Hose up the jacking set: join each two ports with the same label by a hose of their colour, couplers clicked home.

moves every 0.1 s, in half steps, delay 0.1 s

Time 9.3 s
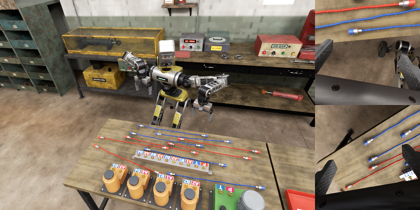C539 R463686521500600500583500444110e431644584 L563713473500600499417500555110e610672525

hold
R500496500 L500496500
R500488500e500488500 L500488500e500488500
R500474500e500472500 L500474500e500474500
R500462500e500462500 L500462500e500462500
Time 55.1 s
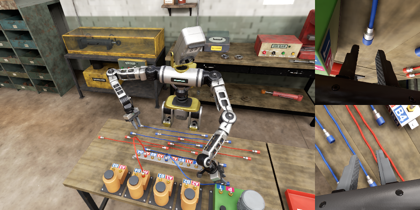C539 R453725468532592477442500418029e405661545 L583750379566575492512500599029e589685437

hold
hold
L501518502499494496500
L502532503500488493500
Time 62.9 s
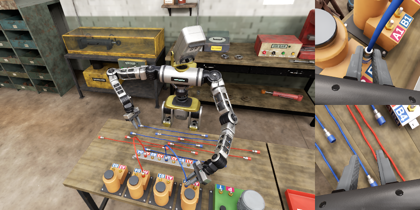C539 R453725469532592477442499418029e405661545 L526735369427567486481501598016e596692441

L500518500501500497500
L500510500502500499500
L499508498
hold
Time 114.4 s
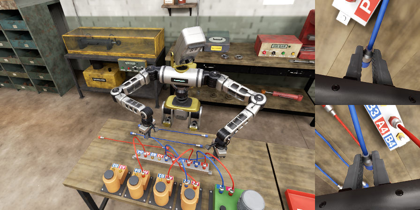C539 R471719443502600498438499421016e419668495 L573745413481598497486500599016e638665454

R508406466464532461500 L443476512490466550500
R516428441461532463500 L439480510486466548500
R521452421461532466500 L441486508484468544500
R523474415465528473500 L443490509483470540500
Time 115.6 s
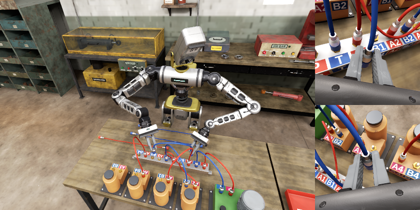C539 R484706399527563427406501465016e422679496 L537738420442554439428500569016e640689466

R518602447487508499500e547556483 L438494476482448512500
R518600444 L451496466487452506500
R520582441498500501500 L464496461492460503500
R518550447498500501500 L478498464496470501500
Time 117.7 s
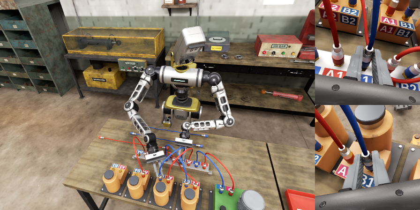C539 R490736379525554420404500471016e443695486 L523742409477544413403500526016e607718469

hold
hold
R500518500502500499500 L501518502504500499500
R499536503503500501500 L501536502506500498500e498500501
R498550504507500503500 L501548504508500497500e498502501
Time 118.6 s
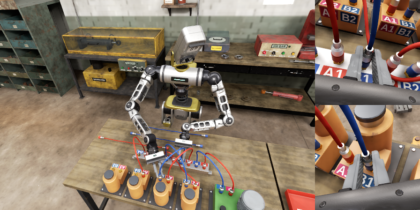C539 R490736379525552418405499470016e444696486 L523744410477541412403499525016e606718469

R500522500507502500500 L499518498509502496500
R499516498e496496498 L499510498
R499514498504500499500e499492496 L499506498
R500512500 L499506498505502497500
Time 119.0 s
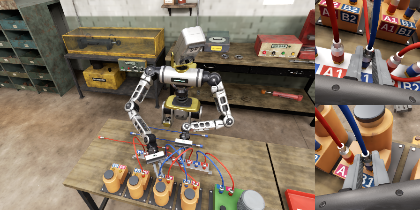C539 R490736379525553419404500471016e443696486 L523744410477543413403499525016e607719469

hold
hold
R498526501506500501500 L500518500505502497500
R499540503508500502500 L500532500508502497500
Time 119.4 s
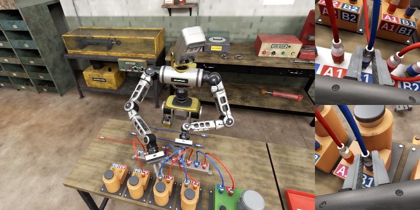C539 R490736379525553419404500471016e443696486 L523744410477543413403500525016e606718469

R498558504512500504500 L499550503512502497500
R499574506515500504500 L501568504516502494500
R497578507 L501572504
R498574504 L501568504e499504498
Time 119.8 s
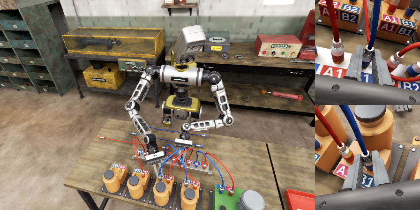C539 R490736379525552418405499470016e444696486 L523744410477542412403499525017e606718470

R498548501513502501500 L501540502514502496500e503500493
R500522500507502500500 L499516498509502496500e506498494
R500514500 L499506498508502497500
R502510499 L499504498
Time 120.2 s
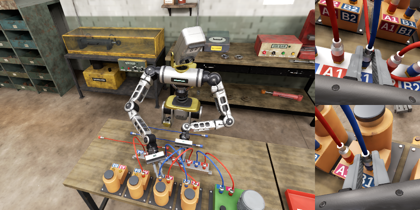C539 R490737379525552419404500471016e443697487 L523744410477543413403499525016e607719469

hold
R502510499503500501500 L499502498
hold
hold
R500506500503500501513 L500502500502502499513
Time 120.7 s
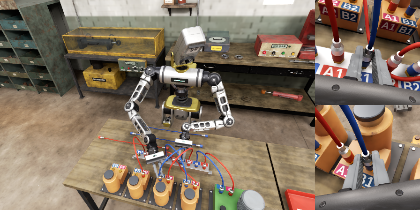C539 R490737379525553419404500471016e443696486 L523744410477544413403500525016e607718469

R500502500 L500500500
hold
hold
hold
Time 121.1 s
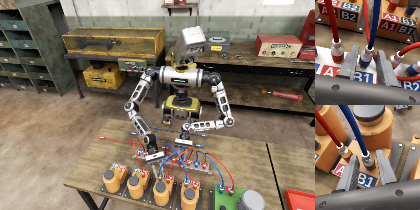C539 R490737379525554419404500471029e443696486 L523744410477545414403500526029e607718469

hold
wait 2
R493482519 L506494516502502499500
R488460539 L512486533506506498500
R483432554e442476532 L518484545514512496500
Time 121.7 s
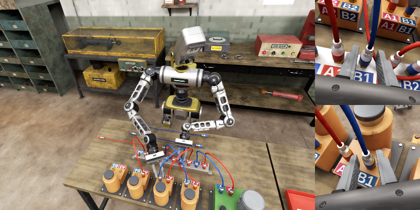C539 R489734382524554419404500471029e438695489 L524743412476546415404500527029e609718469

R485410556503498501500e440460528 L526484550522518493500
R486396551e445452522 L535486552530528487500
R486394551506494501500 L538488554537534483500
R480410567515488504500 L539492548539538479500
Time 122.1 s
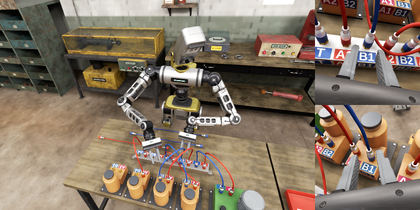C539 R486714394525555420405500470029e426686495 L530739423466562429410500543029e622709467

R474434587524482508500 L537496540538538477500
R470462602529476512500 L536500536537538473500
R468482610532474515500 L536500532535538469500
R466500612533472517500 L534502530532540469500
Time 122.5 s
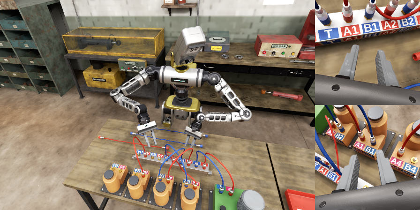C539 R480702413531570435410500457029e415673504 L538739432465585460426500567029e629697461

R463514609534470518500 L533504528530540466500
R458528605533470521500 L532506527528538462500e481476465
R454542601533470524500 L531506528525538462500
R450554594531470525500 L531508525522538461500
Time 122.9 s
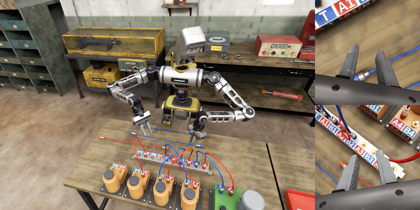C539 R471706436530587461421499439029e409668515 L545739438481598488449501586029e626691454

R447562586529470526500 L528512524518538459500
R447570579528472527500 L527514523514538457500
R446576574526474528500 L524514522513538455500e442494464
R444578571524472529500 L523516520509538456500e438476457
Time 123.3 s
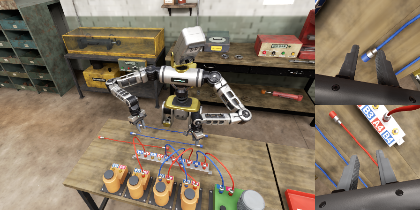C539 R459720455517597485436499423029e407669522 L551742443512599503476500597029e615691447

R446578570523472530500 L522518519506538455500e434466455
R449578571521472532500 L521520517502538456500e424464459
R450578572518472534500 L518522517499538455500e416466465
R452574573516472535500 L514522514497536459500e415472473
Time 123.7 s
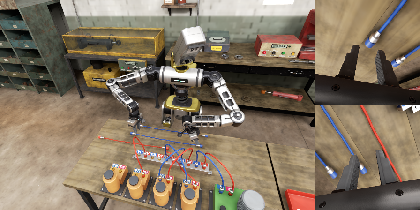C539 R449735468498600501452500412029e407670525 L556746447541591499501500600029e604685439

R457568569515474533500 L512520511494530466500e418478482
R468552553511478527500 L510514508495522474500e436482490
R480534538506484520500 L506510506496516483500e451486495
R492518520 L502506503499508491500e472492497
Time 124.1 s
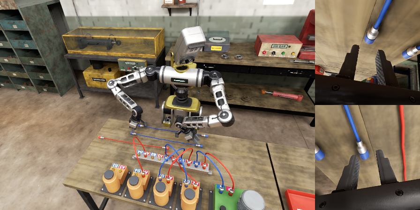C539 R439750483471595508472500404029e407675528 L558750450563576483525500597029e585679435

R497506507
R500500500500500500500
hold
R500502500502500503500 L501504502
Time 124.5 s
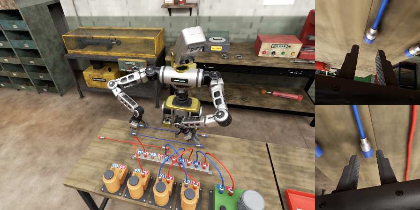C539 R438751485469595508474500404029e407675528 L559750450565574482527500596029e584679435

R500520500508502523500 L499522503499500498500e484502501
R501538502512504540500 L501540504498500497500e471504503
R502540499509504535500 L499540503e474508505
R500530500505502518500 L499532503e487514506
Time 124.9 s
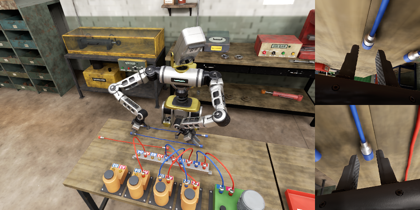C539 R439757485452586515472500404029e413683517 L559756450566573481527500596029e579680435

R501520502502502506500 L500520500
R500512500501500502471 L500512500500500500471
R500506500500500500500 L500506500
R500502500
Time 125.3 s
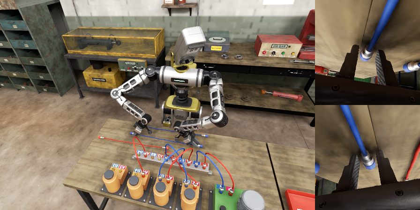C539 R438760485447583516471500404016e414685515 L559760451566573481527500596017e578682436

hold
hold
hold
R503482491496502486500 L484486498504494514500
R507460478490506471500 L467470498507488529500
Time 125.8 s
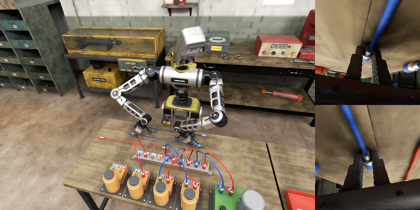C539 R439760485448584516471500404016e414685515 L558760451565574482527500596016e578682436

R512438463484510458500 L446452498510480544500
R512428453481514450500 L430446496510474554500
R513428443479514444500 L420448491508472559500
R513434436477514443500 L414454490505474562500
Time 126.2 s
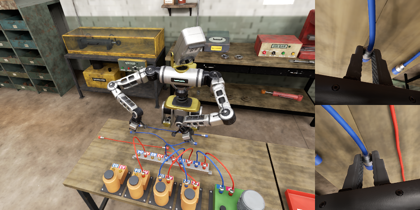C539 R441745475485599506461500408016e407673527 L543748449532595497508500600016e592674434

R510444426475514445500 L408464489501474559500
R510452418473514446500e494480521 L404472490498474559500
R509464410472514447500e498488504 L400480487497474557500
R507476406471514450500e502504492 L399486486495474557500
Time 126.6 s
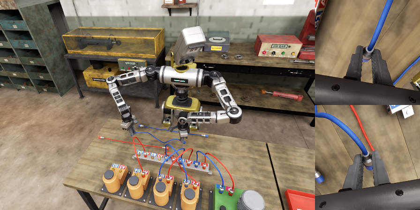C539 R443735460521597489453500412016e406669532 L525742447493600499491500600016e598674434

R506484402472514454500e506520479 L396490485491474554500
R506490397472514458500 L395490486489474548500
R508492393474514462500 L392492486488474544500
R508494393475514466500 L388494484486474541500
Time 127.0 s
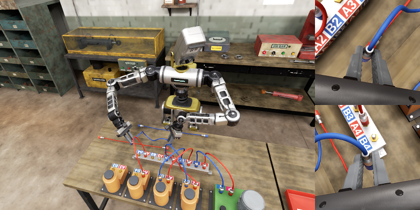C539 R445731438550580467444500417016e407672527 L503739444458590488472500596016e597681436

R507498392479516473500 L386496485486472536500e429548516
R509500391483516478500 L386496485486470529500
R513500390486516483500 L388498481488470522500
R517500392489516488500 L390500475488470518500
